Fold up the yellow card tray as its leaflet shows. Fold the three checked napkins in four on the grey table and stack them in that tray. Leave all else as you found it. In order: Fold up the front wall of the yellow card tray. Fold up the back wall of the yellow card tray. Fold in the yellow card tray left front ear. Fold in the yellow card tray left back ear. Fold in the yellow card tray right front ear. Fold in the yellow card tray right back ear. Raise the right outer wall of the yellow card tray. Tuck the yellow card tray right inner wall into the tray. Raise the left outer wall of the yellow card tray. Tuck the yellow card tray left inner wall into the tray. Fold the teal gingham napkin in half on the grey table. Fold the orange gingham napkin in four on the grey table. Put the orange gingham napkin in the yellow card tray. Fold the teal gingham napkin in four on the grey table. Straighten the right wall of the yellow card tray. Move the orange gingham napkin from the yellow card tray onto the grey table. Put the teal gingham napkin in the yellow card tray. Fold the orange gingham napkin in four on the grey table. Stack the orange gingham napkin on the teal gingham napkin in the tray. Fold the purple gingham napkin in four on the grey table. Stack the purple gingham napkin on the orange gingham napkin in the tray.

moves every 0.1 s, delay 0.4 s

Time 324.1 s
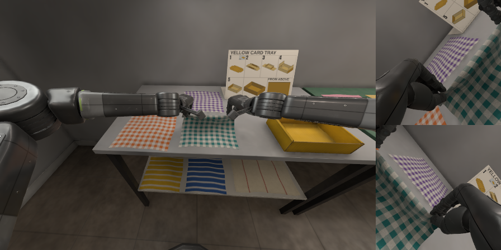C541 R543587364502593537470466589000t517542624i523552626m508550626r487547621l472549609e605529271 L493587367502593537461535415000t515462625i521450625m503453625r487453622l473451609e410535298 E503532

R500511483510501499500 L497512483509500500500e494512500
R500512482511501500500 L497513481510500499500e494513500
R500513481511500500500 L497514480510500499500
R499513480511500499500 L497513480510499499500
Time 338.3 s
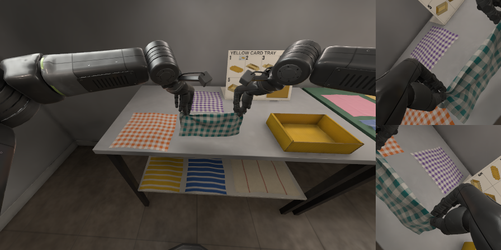C541 R542569344501600499471501596000t516539625i522553626m507553627r487547621l472549609e604517265 L492569347499600500461500408000t516461624i521449626m504450625r488453622l472451609e409523293 E503532

R499520505e498506506 L500520505e501508504
R500518510e496506508 L499518510
R500516514e494507511 L500515514
R500515515e494509512 L500514516
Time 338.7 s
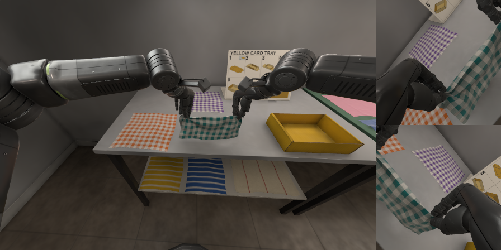C541 R542574344501600500471500596000t516539625i522553626m507553627r487547621l472549609e605519266 L492574347499600500461500408000t516461624i521449626m504450625r488453622l472451609e409525294 E503532

R500514516e492507512 L501514516
R500515516e492508512 L500515515
R500514517e492509512 L500514516
R500513516e492508511 L500513517
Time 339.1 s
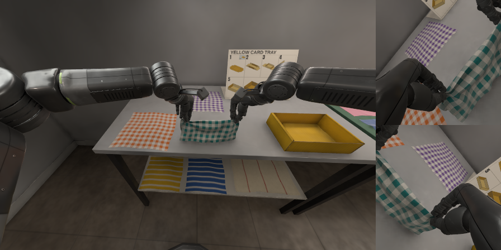C541 R542581348500600500471500596000t516539625i522553626m507553627r487547621l472549609e604522268 L493581351500600500461500408000t516461624i521449626m504450625r488453622l472451609e410529296 E503532

R500514516 L500515516
R501513516 L501514516
R500513516 L500514516
R500514516 L500514516
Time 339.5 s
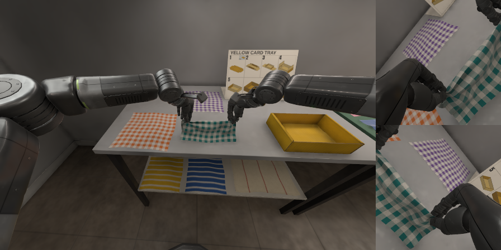C541 R542587354500600500471500596000t516539625i522553626m507553627r487547621l472549609e601525273 L493587357500600500460500408000t516461624i521449626m504450625r488453622l472451609e413533298 E503532

R500514516 L500513515
R500513515 L500513515
R501511514 L500511513
R501509511 L501509510
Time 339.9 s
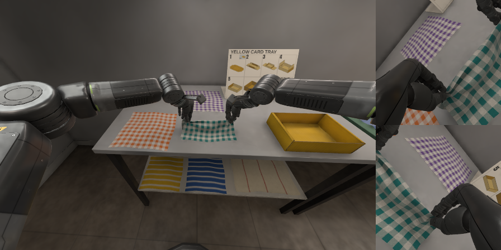C541 R543592361500600500471500596000t516539625i522553626m507553627r487547621l472549609e597528277 L493593363500600500461500408000t516461624i521449626m504450625r488453622l472451609e416537300 E503532

R500507508 L500506507
L500503504
R499500500
hold
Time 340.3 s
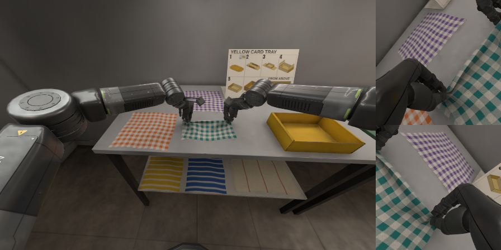C542 R543599368500600500471500596000t516539625i522553626m507553627r487547621l472549609e594533281 L494599370500600500460500408000t516461624i521449626m504450625r488453622l472451609e420542302 E503532

hold
L499499499
hold
hold
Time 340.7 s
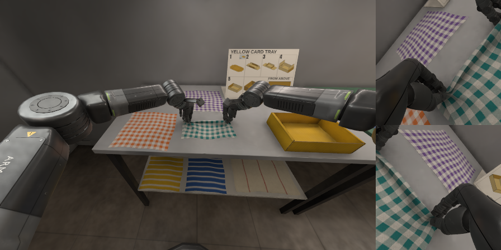C542 R543601370500600500471500596000t516539625i522553626m507553627r487547621l472549609e593535283 L494601373500600500461500408000t516461624i521449626m504450625r488453622l472451609e421543302 E503532

R499500499 L499500499
R499501499 L499501499
hold
R500500499 L500501499
R500500499 L500501499
R500501499
hold
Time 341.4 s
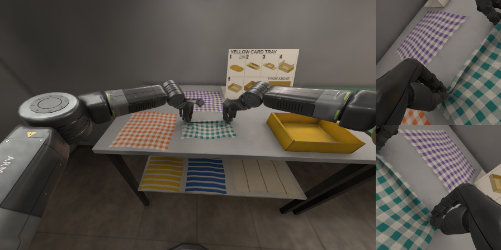C541 R543602370500600500471500596000t516539625i522553626m507553627r487547621l472549609e593535283 L494602373500600500461500408000t516461624i521449626m504450625r488453622l472451609e421544302 E503532

hold
L499499498
R499498498500499500500
hold
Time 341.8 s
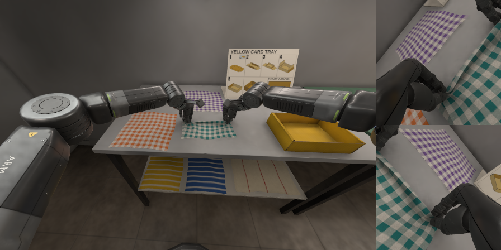C541 R543602370500600500471500596000t515539625i522553626m507553627r487547621l472549609e593535283 L494602373500600500461500408000t516461624i521449626m504450625r488453622l472451609e421544302 E503532

hold
hold
Rt503528487i498488495m498493495r499507501l498506501 Lt503476488i498512494m500501497r499494501l499494501
Rt500502497i499508500m498511500r499517502l498516501 Lt500500498i499493499m500488500r499484501l498485501
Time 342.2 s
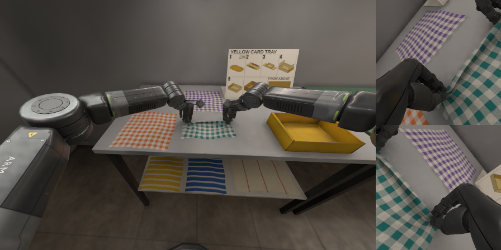C541 R543602370500600500471500596000t516539625i522553626m507553627r487547621l472549609e593535283 L494602373500600500461500408000t516461624i521449626m504450625r488453622l472451609e421544302 E503532

Rt500483499i500519499m498518498r499524501l500523500 Lt500518500i500481500m500477500r500476500l499477500
Rt500476500i500518499r501518500l501517500 Lt500523501i501479499m500479501r500483499l502479499
Ri500515499m499513499r502508499l501509499 Li501483500m500486501r501492499l503491499
Rt500491500m500506500r501506499l501506499 Lt500508500m500495500r501494499l502494499
Rt500499500i500502500m500503500l501505499 Li500499500m500499500
Lr500496500
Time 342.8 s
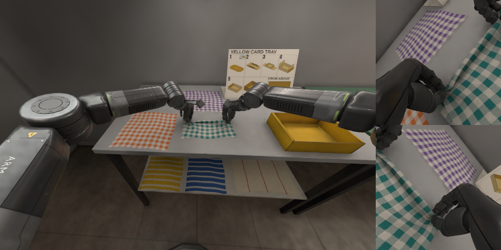C541 R543602370500600500471500596007t515539623i521560626m505562626r486562623l471564610e593535283 L494602373500600500461500408007t515462623i520442625m504439625r487438623l470437610e421544302 E503532

Ri500499500
R499499499
R499500499
L500500499
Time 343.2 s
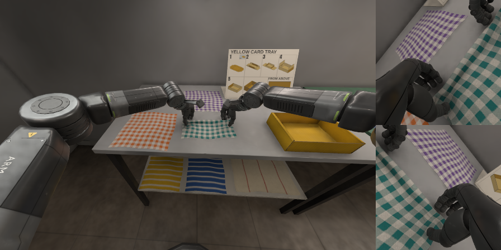C541 R543602370500600500471500596041t515519624i521575625m504574625r488574622l472575609e593535283 L494602373500600500461500408040t515481624i521425625m504426625r488427621l473424609e421544302 E503532

R500501499 L500501499
R500501499 L499502499
R500501499 L499501499
R499501499 L499501499
R499501499
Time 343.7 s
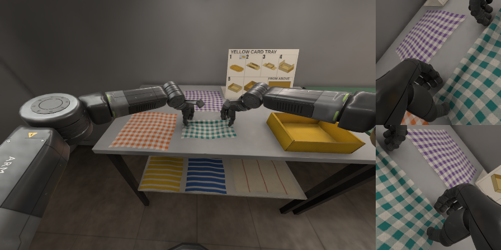C541 R543603370500600500471500596040t515520624i521574625m504574625r487575622l473577609e593536283 L494603373500600500461500408040t515481624i521426625m504426625r488425622l473423609e421544302 E503532

L499502499
Lt500500501
R500502499
hold
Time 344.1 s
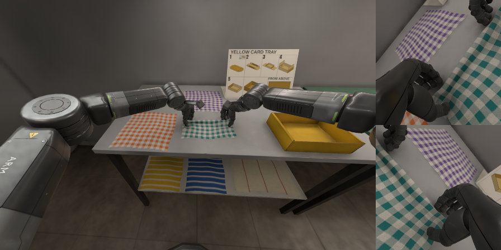C541 R543603370500600500471500596040t515520624i521574625m504574625r487575622l473577609e593536283 L494603373500600500461500408040t515481624i521426625m504426625r488425622l473423609e421544303 E503532

hold
Lt499500500
L500502499
hold
R499498499r500496500l500496500 L499498499t500498500r500504500l500504500
R499491499t500509498i500495499m500497499r500494500l500494500 L499492499t501490499i500504500m500502500r500506500l500506500
R499481499t500502500i500498500m500498500r500498500l500498500 L499482499t500497500i500502500r500502500l500502500
R499470497t500506500i500497500m500498500r500497500l500497500 L500472497t501493499i500503500r500503500l500503500
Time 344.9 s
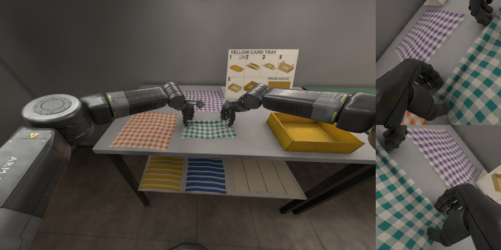C541 R543603371500600500471500596040t515520624i521574625m504574625r487575622l473577609e593536284 L494603373500600500461500408040t515481625i521426625m504426625r488425622l473423609e422545303 E503532

R498469493501497500500t501517496i500491498m500495499r500497500l500497500 L500470491501502500500t500503500i500501500m500502500r500499500l500499500
R497476489501491500500t500502500i500498500m500499500r500499500l500499500e505493494 L502476484502507501500e493487496
R496487487500487500500t500494501i500502500r500502500l500503500 L503485478502511502500e489490495
R494494485500484500500r500503500 L504493474502514503500i500499500e487494495
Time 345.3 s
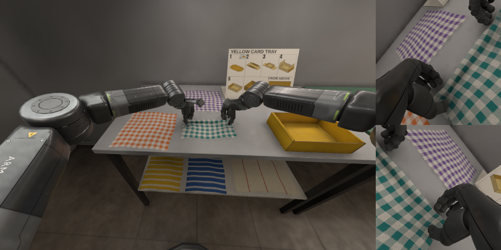C542 R543602370500600500471500596034t515524623i521571625m504573625r487570622l473572609e593535283 L494602373500600499461500408033t515476624i521428625m504427625r488430622l473428609e421543302 E503532

R494498483499484500500l500502500 L504498471502515503500e485498495
R494498483500484500500 L504498470503515502500e485498495
R494497483500484501500 L504497469503515502500e486498495
R494498482500484500500 L504498469502515503500e489499496
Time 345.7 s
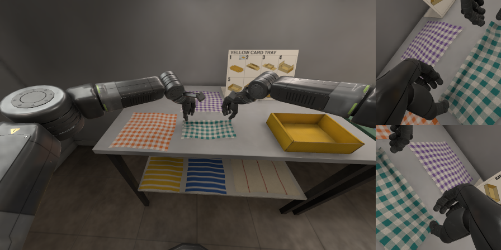C541 R542591368500600501461499592026t515529623i521568625m504570625r487569622l473571609e595532280 L495592368499600502453501412033t515477624i521430625m504429625r487429622l473427609e418539301 E503532

R494498482500484500500 L504498470502515503500e489500496
R494497483500483500500i500500501 L504498470502515502500e491497496
R494498483499483500500 L504498470502515502500e491498496
R494497483499484500500 L504498470503515502500
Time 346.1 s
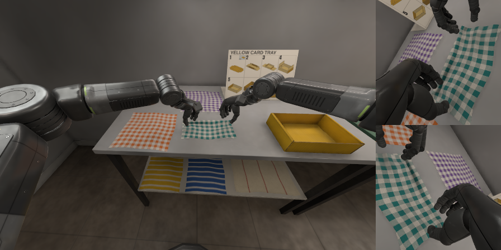C541 R540591362500600501444500583033t515523624i521571625m504571625r487571622l473573609e599535278 L496591358497600506438503422034t515477624i521429625m504429625r487429622l473427609e412537299 E503532

R494498483500484500500 L504499470503515503500
R494498483500484500500 L504498470502514503500
R492498483500484500500 L505498469502514503500
R490498484500484500500 L505498470502515502500
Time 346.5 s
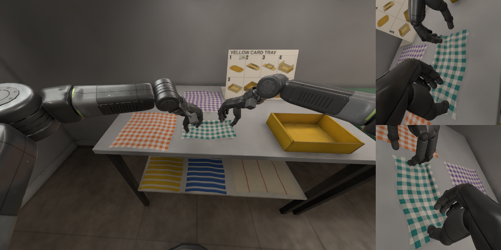C541 R538590355500600500425500566033t515523624i521571626m504571625r487571622l473573609e602538277 L498590345494599511421502438034t515477624i521429625m504429625r487429622l473427609e408536297 E503532

R486500486500484500500 L507499472502515502500e499497499
R481501488500484500500 L510500475502515501500
R477502490500484500500e486502512 L516501478501515501500
R475502490499484500500 L521502481500515500500
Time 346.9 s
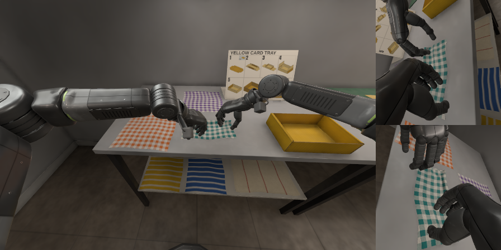C541 R535590348500600501412500547033t515523624i521571626m504571625r487571622l473573609e603541276 L500590334493598516411501455034t515477624i521429625m504429625r487429622l473427609e405536296 E503532

R475503491500484500500 L524503484500515500500
R477503491500485500500 L524504486500514500500
R480501492500487500500 L521502488500512500500
R485501493500490500500 L516501490500509500500
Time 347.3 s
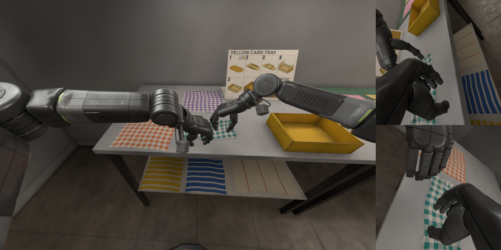C541 R530590344500600501404500529033t515523624i521571626m504571625r487571622l473573609e601542279 L503590325495598520404500472034t515477624i521429625m504429625r487429622l473427609e406535296 E503532

R490500496500494500500 L510501494500506500500
R495499498500497500500
R498499499 L501499498
hold
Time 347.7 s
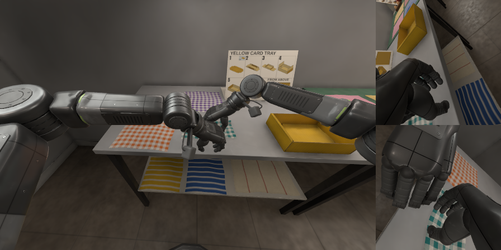C541 R519592341500600500400500506033t515523624i521571626m504571625r487571622l473573609e594544284 L514592318498598521400500494034t515477624i521429625m504429625r487429622l473427609e413538299 E503532

hold
B501500500
B507500500
B520500500
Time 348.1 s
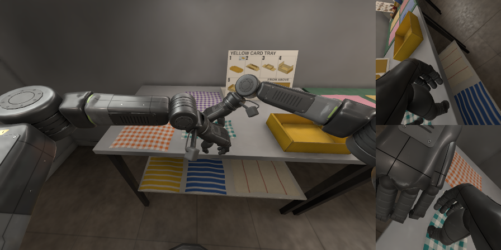C541 R517593340500600500400500500033t515523624i521571626m504571625r487571622l473573609e593545285 L517593317499598521400499500034t515477624i521429625m504429625r487429622l473427609e416539300 E503532

B534500500
B545500500
B550500499
B550500499
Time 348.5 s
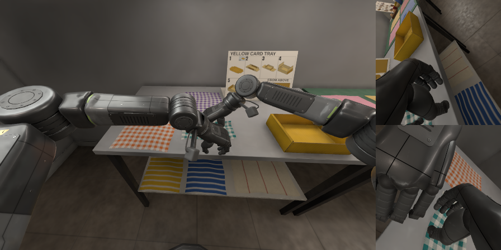C541 R517592340500600501400500500033t515523624i521571626m504571625r487571622l473573609e593545286 L517592318500598521400500500034t515477624i521429625m504429625r487429622l473427609e416539301 E503532

B544500500
B535500500
B523500500
L499498497
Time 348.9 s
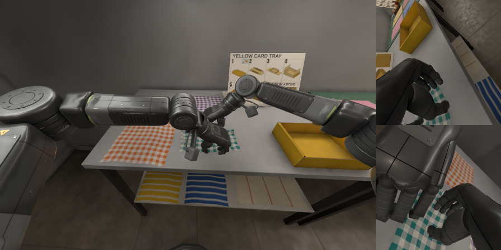C541 R517593340500600500400500500033t515523624i521571626m504571625r487571622l473573609e592545283 L517593317499598520400500499034t515477624i521429625m504429625r487429622l473427609e416539297 E503532

hold
hold
hold
hold
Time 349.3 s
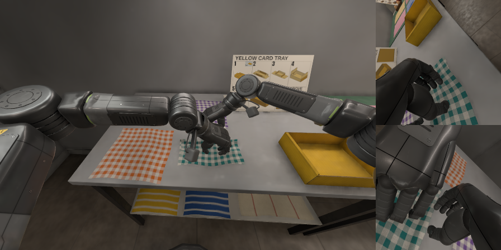C541 R517593339500600500400500500033t515523624i521571626m504571625r487571622l473573609e593545284 L517593316500598521400500500034t515477624i521429625m504429625r487429622l473427609e416538299 E503532

hold
hold
hold
hold
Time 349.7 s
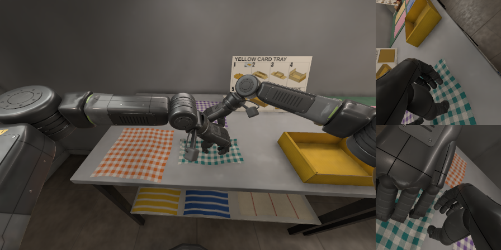C541 R517593340500600500400500500033t515523624i521571626m504571625r487571622l473573609e593545286 L517593317500598521400500499034t515477624i521429625m504429625r487429622l473427609e416539301 E503532

hold
R499502499 L499502499
R499505499 L499505499
R499510498 L499510498
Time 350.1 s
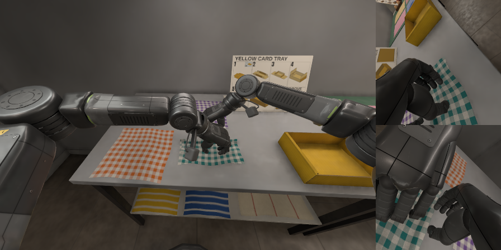C541 R517593340500600500400500500033t515523624i521571626m504571625r487571622l473573609e593545285 L517593317499598521400500499034t515477624i521429625m504429625r487429622l473427609e416539300 E503532

R500512497 L498513498
R500514496 L498515498
R499513497 L498514498
R499511498 L499511498
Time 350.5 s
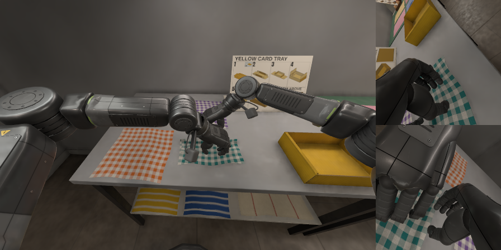C541 R517594340500600500400500500033t515523624i521571626m504571625r487571622l473573609e593546285 L516594317499598521400500499034t515477624i521429625m504429625r487429622l473427609e416539300 E503532

R499507498 L499508498
R500503498 L499504499
hold
hold
